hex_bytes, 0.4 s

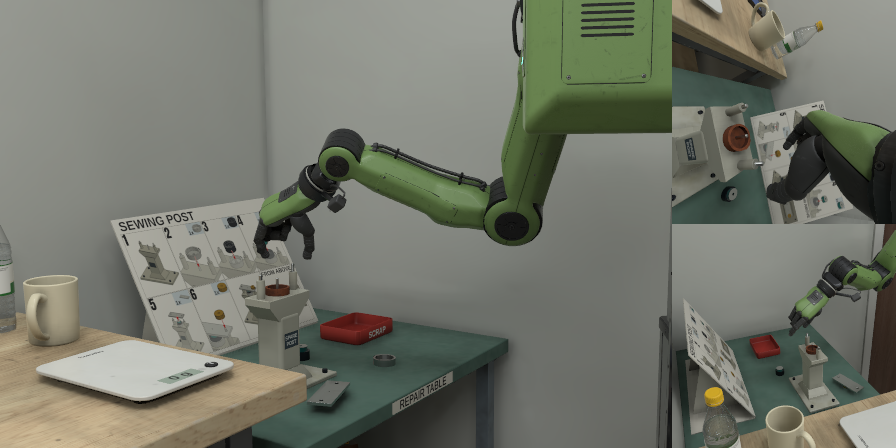R -92 264 1498, 3 86 51, -99 -2 10, 38, tips 15 11 125, 16 83 126, 6 43 74, -10 40 66. Base. Camera 1265, 0 14 99, 100 2 0

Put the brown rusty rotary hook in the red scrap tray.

A9E84874271682C6539C9800800800800800800800800800800800800800800800
